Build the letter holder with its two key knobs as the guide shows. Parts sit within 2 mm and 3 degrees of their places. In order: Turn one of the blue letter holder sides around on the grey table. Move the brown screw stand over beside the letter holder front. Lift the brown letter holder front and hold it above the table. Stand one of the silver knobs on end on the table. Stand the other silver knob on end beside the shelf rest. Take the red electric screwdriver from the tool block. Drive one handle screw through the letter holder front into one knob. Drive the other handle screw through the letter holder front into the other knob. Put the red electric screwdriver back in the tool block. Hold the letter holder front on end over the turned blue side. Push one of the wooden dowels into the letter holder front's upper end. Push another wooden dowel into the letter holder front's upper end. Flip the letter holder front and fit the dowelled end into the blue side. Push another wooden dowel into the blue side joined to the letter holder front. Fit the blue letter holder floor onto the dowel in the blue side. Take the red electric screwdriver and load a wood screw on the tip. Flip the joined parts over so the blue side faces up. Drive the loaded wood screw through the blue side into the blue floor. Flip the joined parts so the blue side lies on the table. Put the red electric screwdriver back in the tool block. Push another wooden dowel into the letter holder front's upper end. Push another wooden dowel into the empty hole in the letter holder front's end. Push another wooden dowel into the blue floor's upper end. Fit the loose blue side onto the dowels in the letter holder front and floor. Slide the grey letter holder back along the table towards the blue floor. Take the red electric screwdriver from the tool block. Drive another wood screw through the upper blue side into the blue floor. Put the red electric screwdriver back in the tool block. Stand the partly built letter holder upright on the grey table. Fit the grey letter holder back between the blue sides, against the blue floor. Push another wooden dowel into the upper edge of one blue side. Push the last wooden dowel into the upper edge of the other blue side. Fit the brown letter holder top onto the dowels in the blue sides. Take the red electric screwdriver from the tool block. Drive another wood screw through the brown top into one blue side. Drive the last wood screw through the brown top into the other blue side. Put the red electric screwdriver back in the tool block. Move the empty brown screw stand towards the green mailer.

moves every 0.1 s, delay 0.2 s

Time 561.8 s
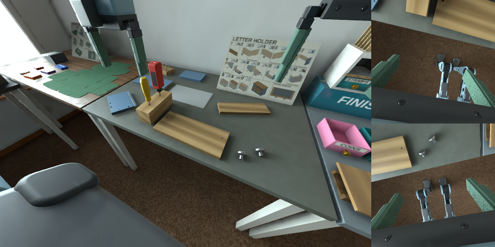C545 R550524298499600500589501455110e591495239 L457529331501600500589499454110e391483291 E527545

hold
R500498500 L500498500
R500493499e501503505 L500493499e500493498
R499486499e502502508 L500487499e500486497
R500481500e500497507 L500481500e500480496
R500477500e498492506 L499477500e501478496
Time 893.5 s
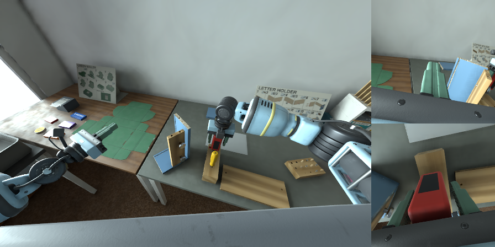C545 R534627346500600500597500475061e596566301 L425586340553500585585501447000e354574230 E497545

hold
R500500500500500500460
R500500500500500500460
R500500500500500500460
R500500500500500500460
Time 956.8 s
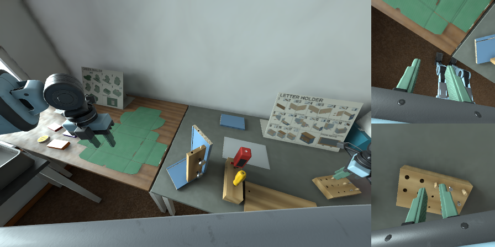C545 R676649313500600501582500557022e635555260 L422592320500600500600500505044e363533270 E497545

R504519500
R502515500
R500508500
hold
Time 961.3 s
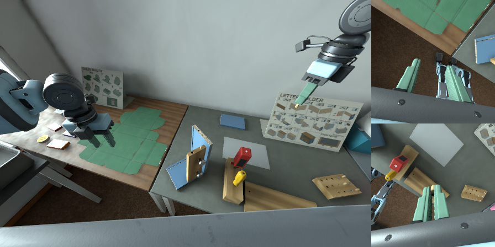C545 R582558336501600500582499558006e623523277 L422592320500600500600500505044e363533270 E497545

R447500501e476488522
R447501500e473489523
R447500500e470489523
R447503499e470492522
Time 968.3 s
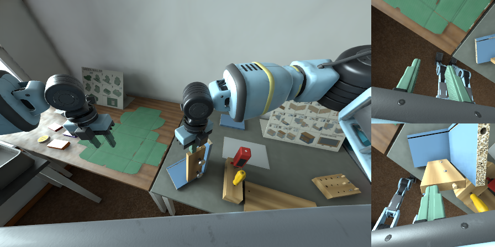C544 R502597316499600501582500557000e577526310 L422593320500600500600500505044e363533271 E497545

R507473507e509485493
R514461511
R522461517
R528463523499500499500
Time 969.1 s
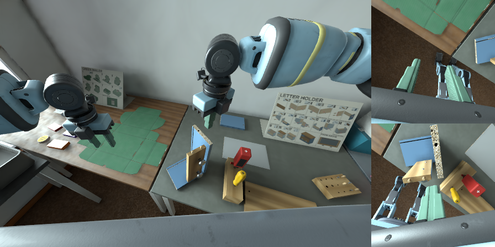C545 R517573327500600500582500557000e588518303 L422592320500600500600500505044e363533270 E497545

R546477515499500499500
R550482511499500499510
R552491506499500498506e530504481
R554496502499501498512e532506478
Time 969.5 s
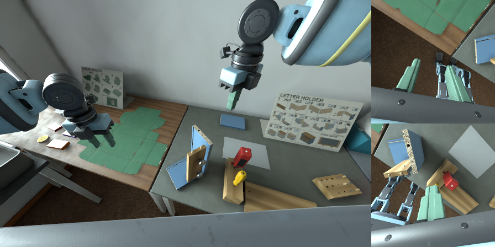C545 R535561334500600499582500558000e599515296 L422592320500600500600500505044e363533270 E497545

R554498499e531507477
R554500498499500499509e529510477
R554501498498500499500e527512477
R555500498498500499500e525509475
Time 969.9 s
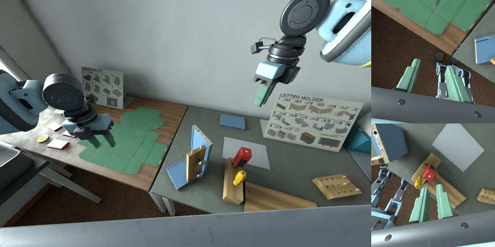C545 R561559334502600497582500557022e615519285 L422592319500600500600500505044e363533270 E497545

R555502498498500498500
R554499498
R554499497499500499500
R555500497
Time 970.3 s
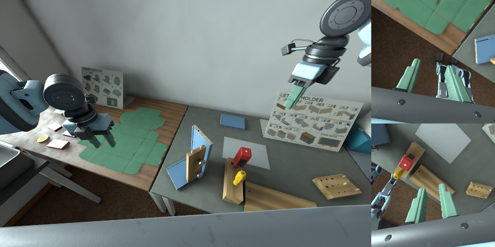C545 R582559333503600495582500557022e623522277 L422592320500600500600500505044e363533270 E497545

R555500498499500498500
R554500498499500498500e509504486
R554501498498500498500e508504485
R555500498e506504490
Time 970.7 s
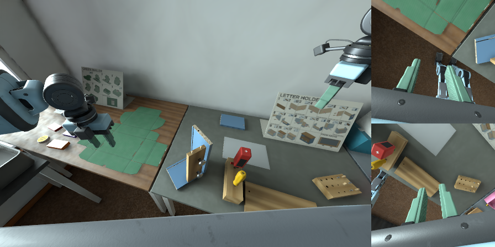C545 R606559332504600494582500557022e630527269 L422592320500600500600500505044e363533270 E497545

R555501498499500499500e505504492
R554500498499500498500
R554503497
R553506496499500499500
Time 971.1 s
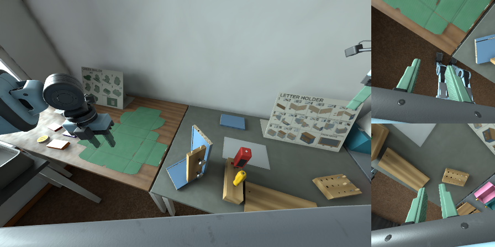C545 R630559331505599492582501557022e633529263 L422592319500600500600500505044e363533270 E497545

R550516494499500499500
R545526493499500498500
R538536490
R530542489
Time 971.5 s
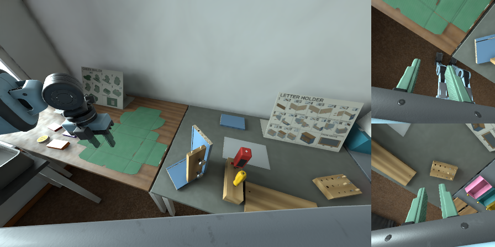C545 R655566327507599489582501557022e634532261 L422592319500600500600500505044e363533270 E497545

R523547488500500499500
R518549487e507512486
R516550487
R516550487500500499500
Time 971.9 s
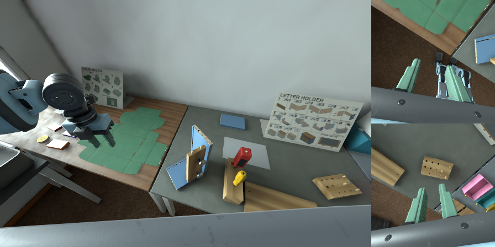C545 R664583323508599489582500557022e636537257 L422592319500600500600500505044e363533270 E497545

R516552486
R516550487500500500500
R516549487
R517550487500500500500
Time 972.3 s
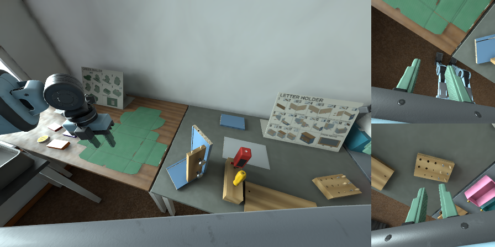C545 R671605317509599488582500557022e638543253 L422592320500600500600500505044e363533270 E497545

R517550487
R516550487
R516549487500500499500e495512516
R515548488
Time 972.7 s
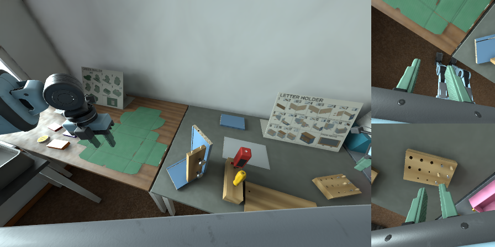C545 R679627311508599488582500557022e638547254 L422592320500600500600500505044e363533270 E497545

R512541491
R507532493
R503517497500500500500
R501505500
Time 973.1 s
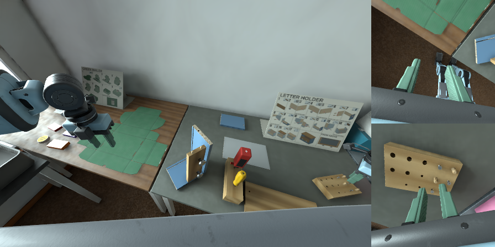C545 R685647306509599488582500557022e634556263 L422592320500600500600500505044e363533270 E497545

R500500501
hold
hold
R500500500
R501504500
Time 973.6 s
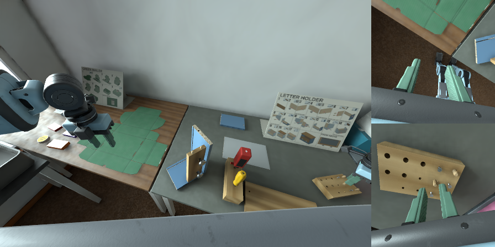C545 R685649306509599488582500557022e633558264 L422592320500600500600500505044e363533270 E497545

R504512500499499500500
R504517500
R502516500
R501511500
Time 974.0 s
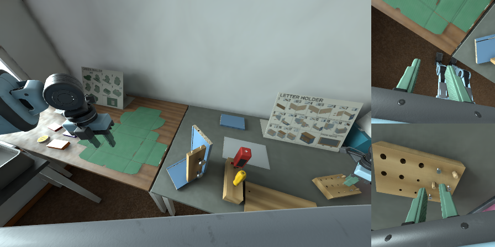C545 R686652306509599487582500558022e632561266 L422592320500600500600500505044e363533270 E497545

hold
hold
R500500500
hold
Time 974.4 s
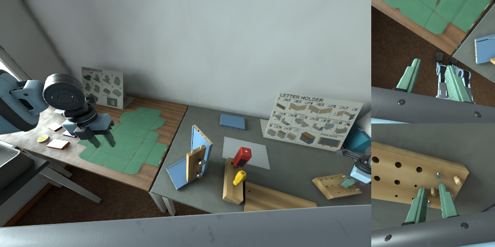C545 R686656306509599487582500558022e628567269 L422592320500600500600500505044e363533270 E497545

R500500500500500500478
hold
hold
hold
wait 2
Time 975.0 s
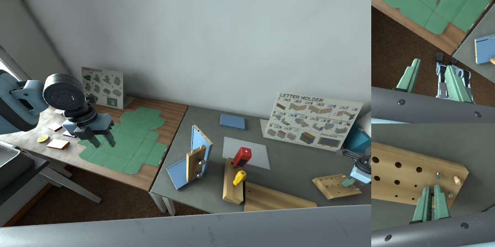C545 R686656306509599487582500558007e629567269 L422592320500600500600500505044e363533270 E497545

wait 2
R500487500
R498472502
R493463505
R486461511
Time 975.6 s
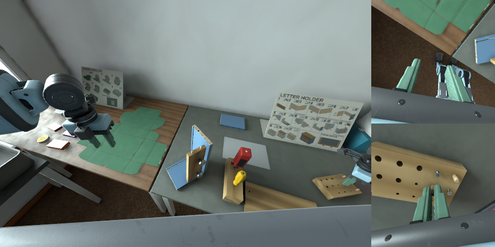C545 R686652306509599487582500558006e630564268 L422592320500600500600500505044e363533270 E497545

R479459517e508473488
R474459522
R472459524
R471460523
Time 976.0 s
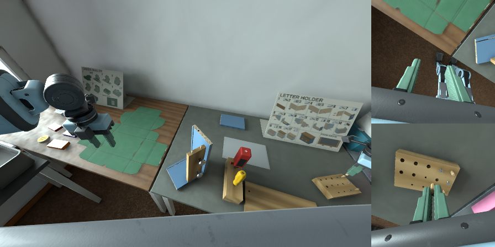C545 R678633314509599487582500558006e636549260 L422592320500600500600500505044e363533270 E497545

R470461523
R467463523
R462468523
R457474521
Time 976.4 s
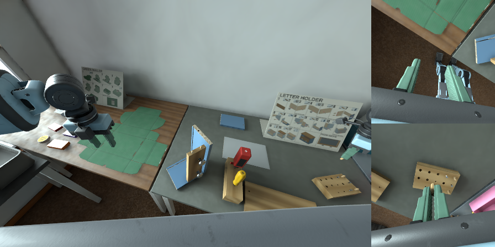C545 R664616324509599487582500558006e636544260 L422593320500600500600500505044e363533270 E497545

R453481518
R449488515e495490511
R447494513
R446498511
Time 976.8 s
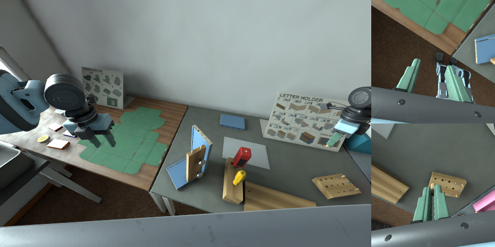C545 R644607332510599487582500558006e634540264 L422593320500600500600500505044e363533270 E497545

R446501510
R446500510
R446500510e488494521
R446499511e486492523
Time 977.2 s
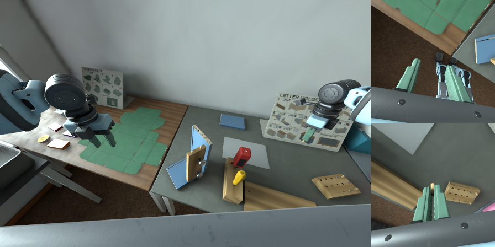C545 R624607336510599487582500558006e632539268 L422593320500600500600500505044e363533270 E497545

R446498511e484493524
R446497510e481495526
R446494511e479493525
R446495510e476494527
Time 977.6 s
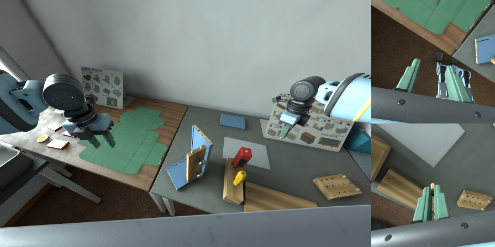C545 R600606340510599487582500558006e626536277 L422592319500600500600500505044e363533270 E497545

R447494510e474495527
R447492510e472494526
R447491511e469493525
R447492510e466493525
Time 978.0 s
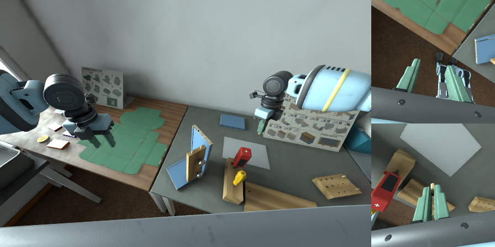C545 R574603346510599487582500558006e613533292 L422592320500600500600500505044e363533270 E497545

R446491510
R446492509
R447490507
R447489501e463494516
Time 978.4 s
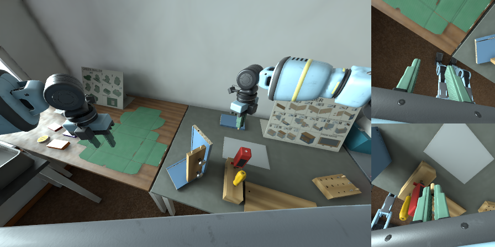C545 R554599350509599487582500558006e601531300 L422592320500600500600500505044e363533270 E497545

R448487494e466491512
R449486488e469491509
R451485482e472491506
R454486480e474491504
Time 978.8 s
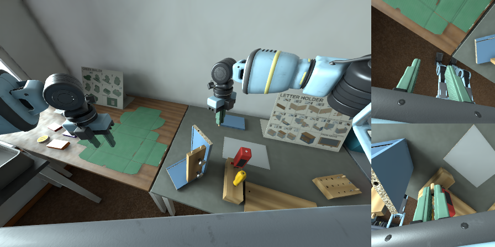C545 R531594349510599487582500558006e585528307 L422592320500600500600500505044e363533270 E497545

R465494483e480495503
R477503488e487501503
R490504494e495502502
Re499500500
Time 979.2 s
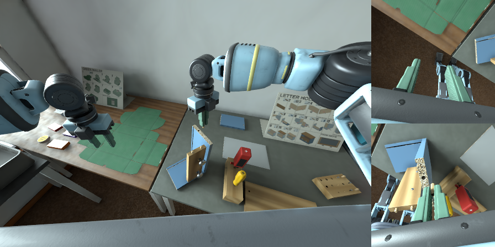C545 R513590342510599487581500558006e574525310 L422592320500600500600500505044e364533270 E497545

R500500500500500501500
R500500501
hold
R499502501
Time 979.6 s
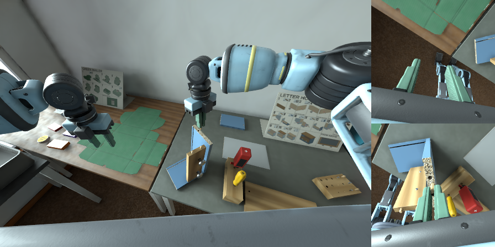C545 R511591341509599487582501558006e572526310 L422592320500600500600500505044e363533270 E497545

R498503502
R497505502
R497505502
R498505501
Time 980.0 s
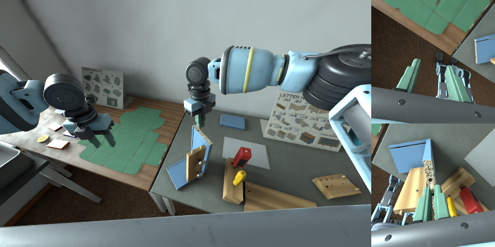C545 R511592342509599487582501558006e572526310 L422592320500600500600500505044e363533270 E497545

R499505501
R499505501
R499505500
R500504500
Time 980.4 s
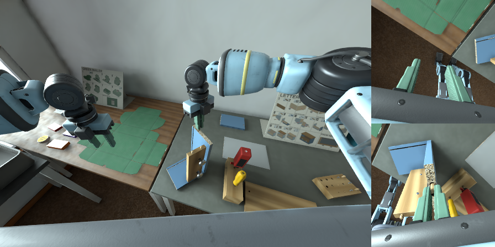C545 R510595342509599487582500558006e570528311 L422592320500600500600500505044e363533270 E497545

hold
hold
hold
hold
R500503500
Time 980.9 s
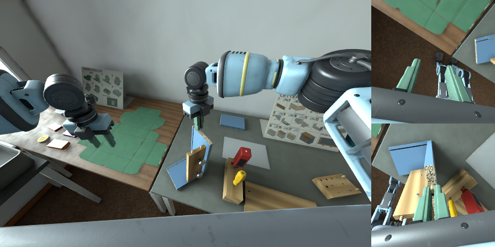C545 R510595342509599487582501558006e570528311 L422592320500600500600500505044e363533270 E497545

R500505500
R500507500
R500508500
R500507500
hold
